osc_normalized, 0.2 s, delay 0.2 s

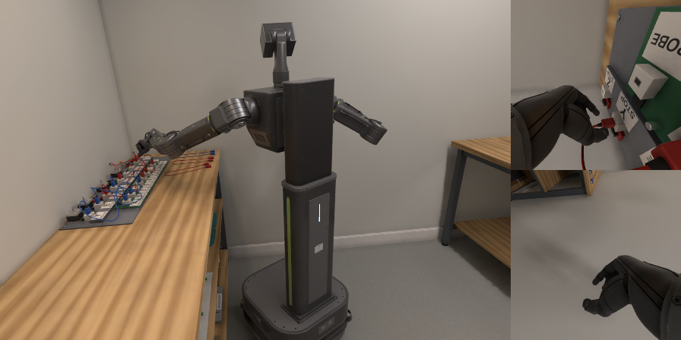R 345 -496 138, 51 -52 -68, 78 61 12, 17, tips 13 19 104, 13 60 105, 5 36 62, -8 34 55, -18 33 50. L 722 452 63, 36 65 -67, -91 39 -13, 14, tips 13 -21 104, 13 -58 105, 5 -36 62, -9 -34 55, -18 -33 49. Base. Camera -917 776 526, 78 -51 -36, -56 -83 -6

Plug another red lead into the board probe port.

[0.000, 0.000, 0.000, 0.000, 0.000, 0.000, 0.60, 0.000, 0.000, 0.000, 0.000, 0.000, 0.000, 0.000, 0.000, 0.000, 0.000, 0.000, 0.000, 0.000, 0.000, 0.000, -0.163, -0.131, 0.203, 0.000, 0.000, 0.000, 0.67, 0.000, 0.000, 0.000, 0.000, 0.000, 0.000, 0.000, 0.000, 0.000, 0.000, 0.000, 0.000, 0.000, 0.000, 0.000, 0.000, 0.000, 0.000]
